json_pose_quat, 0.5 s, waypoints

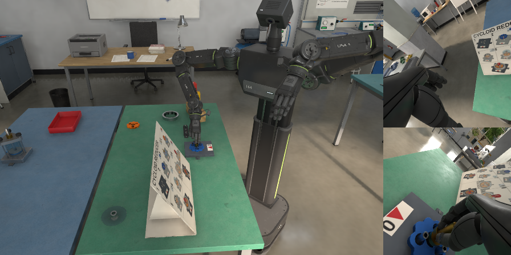R 343 -220 60, 9 5 -99, 74 67 10, 7, tips 13 27 105, 20 45 105, 5 49 105, -9 35 50, -18 34 45. L 472 246 457, 0 0 -100, -100 0 0, 81, tips 13 10 103, 18 -89 104, 3 -90 105, -11 -90 102, -24 -88 86. Base. Camera 1252 539 854, -64 -57 -51, -66 75 0
{"right": {"position": [0.343, -0.220, 0.060], "rotation": [0.032, 0.406, 0.912, 0.041], "gripper": 0.007, "thumb": [0.013, 0.027, 0.105], "index": [0.020, 0.045, 0.105], "middle": [0.005, 0.049, 0.105], "ring": [-0.009, 0.035, 0.050], "little": [-0.018, 0.034, 0.045]}, "left": {"position": [0.472, 0.246, 0.457], "rotation": [0.001, 0.707, -0.707, -0.001], "gripper": 0.081, "thumb": [0.013, 0.010, 0.103], "index": [0.018, -0.089, 0.104], "middle": [0.003, -0.090, 0.105], "ring": [-0.011, -0.090, 0.102], "little": [-0.024, -0.088, 0.086]}, "base": [0.000, 0.000, 0.000]}

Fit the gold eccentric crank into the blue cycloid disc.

{"right": {"position": [0.343, -0.219, 0.058], "gripper": 0.000, "thumb": [0.011, 0.033, 0.103], "index": [0.019, 0.043, 0.104], "middle": [0.005, 0.044, 0.103], "little": [-0.018, 0.034, 0.046]}, "left": {"rotation": [0.001, 0.707, -0.707, 0.000]}}
